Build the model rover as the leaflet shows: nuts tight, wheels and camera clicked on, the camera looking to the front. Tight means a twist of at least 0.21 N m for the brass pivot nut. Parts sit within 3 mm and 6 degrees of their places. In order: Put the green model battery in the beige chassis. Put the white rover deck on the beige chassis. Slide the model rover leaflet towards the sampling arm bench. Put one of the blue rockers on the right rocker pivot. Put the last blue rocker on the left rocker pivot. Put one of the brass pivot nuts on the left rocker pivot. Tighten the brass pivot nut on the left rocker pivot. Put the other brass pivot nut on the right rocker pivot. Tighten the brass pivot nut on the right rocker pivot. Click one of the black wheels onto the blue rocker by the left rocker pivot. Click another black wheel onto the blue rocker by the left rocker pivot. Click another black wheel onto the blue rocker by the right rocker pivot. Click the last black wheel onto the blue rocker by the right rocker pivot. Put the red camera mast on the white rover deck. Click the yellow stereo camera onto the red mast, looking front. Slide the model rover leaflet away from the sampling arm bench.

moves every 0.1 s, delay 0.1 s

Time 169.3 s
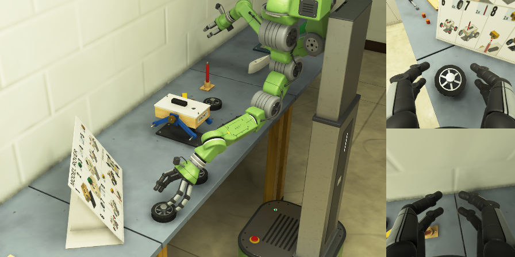C532 R520760896440565547561499579030t519477646i518523646m482523647r482477646e606753817 L473805625433565463451500587073t518543648i518454648m482440647r482560647e567759704

Li500519498
Lt500499499i500519497
Li500518496
Li500516496
Li500515496
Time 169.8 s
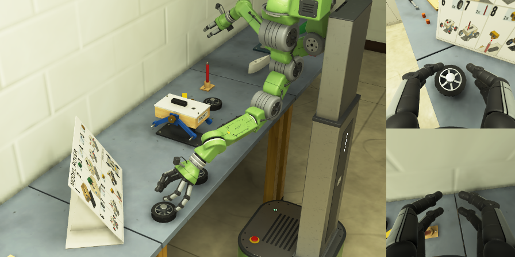C532 R520760896440565547561499579030t519477646i518523646m482523647r482477646e606752817 L473805625433565463451500587040t518538646i518482645m482440647r482560647e567759704

Li500513496
Li500513496
Li500510497
L501501500
L499510499
